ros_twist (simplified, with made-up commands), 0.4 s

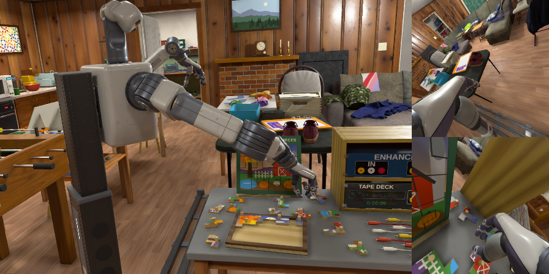R 574 -382 59, 0 -1 -100, 87 -50 1, 18, tips 15 30 124, 23 63 125, 6 63 126, -10 41 66, -22 39 59. L 550 295 447, 0 0 -100, -100 0 0, 96, tips 15 12 123, 21 -106 124, 4 -106 125, -13 -107 122, -28 -104 102. Base. Camera -388 -1172 611, 54 80 -25, 82 -57 -6

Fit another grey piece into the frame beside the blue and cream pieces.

right_twist: {linear: {x: 0.200, y: 0.026, z: 0.002}, angular: {x: 0.01, y: 0.03, z: 0.60}}
right_gripper: {position: 0.018}
right_thumb: {thumb_x: 0.000, thumb_y: 0.000, thumb_z: 0.000}
right_index: {index_x: 0.000, index_y: 0.000, index_z: 0.000}
right_middle: {middle_x: 0.000, middle_y: 0.000, middle_z: 0.000}
right_ring: {ring_x: 0.000, ring_y: 0.000, ring_z: 0.000}
right_little: {little_x: 0.002, little_y: -0.002, little_z: 0.002}
left_twist: {linear: {x: 0.000, y: 0.000, z: 0.000}, angular: {x: 0.00, y: 0.00, z: 0.00}}
left_gripper: {position: 0.096}
left_thumb: {thumb_x: 0.000, thumb_y: 0.000, thumb_z: 0.000}
left_index: {index_x: 0.000, index_y: 0.000, index_z: 0.000}
left_middle: {middle_x: 0.000, middle_y: 0.000, middle_z: 0.000}
left_ring: {ring_x: 0.000, ring_y: 0.000, ring_z: 0.000}
left_little: {little_x: 0.000, little_y: 0.000, little_z: 0.000}
cmd_vel: {linear: {x: 0.000, y: 0.000}, angular: {z: 0.000}}
